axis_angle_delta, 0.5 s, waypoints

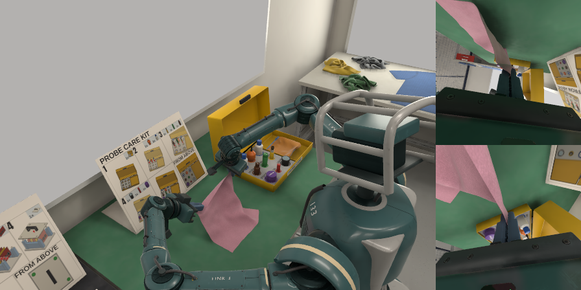R 515 -173 924, 20 -42 -88, 97 -1 23, 2. L 511 35 909, -14 -84 -53, 98 -17 1, 2. Base. Camera -57 705 1753, 49 -67 -56, -81 -59 0

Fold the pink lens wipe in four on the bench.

right position: 2.7 -0.2 -0.2; rotation: -0.15 -0.05 0.99 0.1; gripper: 0.0
left position: 2.2 -0.1 -0.2; rotation: 0.85 -0.05 0.52 0.1; gripper: 0.0
base: 0.0 0.0 0.0
